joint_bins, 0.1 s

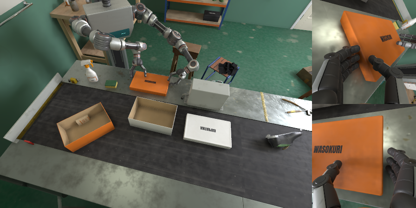R joints 98 -14 -117 95 -116 88 58, 471 66 46, 62 -22 -75, -49 -85 -16, 105, tips 0 -62 146, 23 60 147, 0 60 147, -23 60 147. L joints 57 39 -63 38 -54 89 -158, 648 292 43, -8 -84 -54, -80 -27 54, 19, tips 0 19 145, 23 -18 147, 0 -18 147, -23 -18 147. Torso joints 635. Base. Camera 1416 -199 1038, -51 23 -83, 41 91 0

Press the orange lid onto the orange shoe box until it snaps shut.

128 128 129 127 128 128 127 212 128 128 128 128 128 128 128 128 128 128 128 128 127 129 128 132 128 127 130 39 128 128 128 128 128 128 128 128 128 128 128 128 128 128 128 128
